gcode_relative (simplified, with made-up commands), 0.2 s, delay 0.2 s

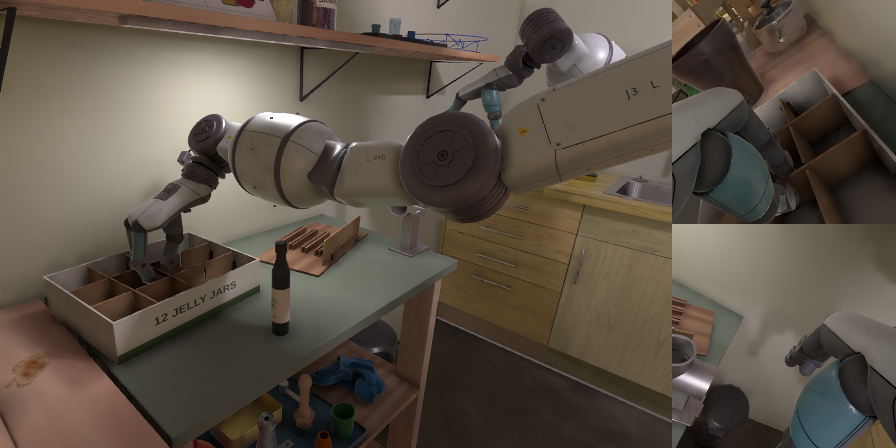R 697 -60 273, 0 0 -100, 100 0 0, 119, tips 21 -14 152, 30 130 154, 6 130 155. L 855 627 58, -4 7 -100, 23 -97 -8, 0, tips 21 -47 153, 30 -68 155, 6 -67 154. Base. Camera 160 853 408, 69 -64 -34, -66 -75 5

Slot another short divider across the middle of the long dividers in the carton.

T2 G91 G1 X0.0 Y0.0 Z5.3 A0.0 B0.0 C0.0 S4.8
T2 M100 (thumb) 0.0 3.0 0.5
T2 M100 (index) 0.0 -3.8 0.3
T2 M100 (middle) 0.0 -3.6 0.1
